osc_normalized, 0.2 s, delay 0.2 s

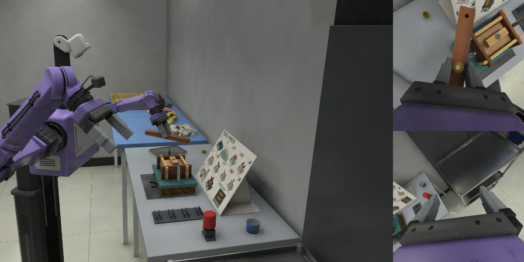R 471 -558 1246, 74 -5 -67, -10 -99 -4, 94. L 417 368 985, 48 -20 -85, -39 -92 0, 34. Base. Camera 759 -1408 1526, -10 96 -27, 99 11 3

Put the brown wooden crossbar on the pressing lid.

[0.000, 0.000, 0.000, 0.000, 0.000, 0.000, -1.00, 0.072, -0.172, 0.002, -0.009, 0.005, -0.217, 0.55, 0.000, 0.000, 0.000]
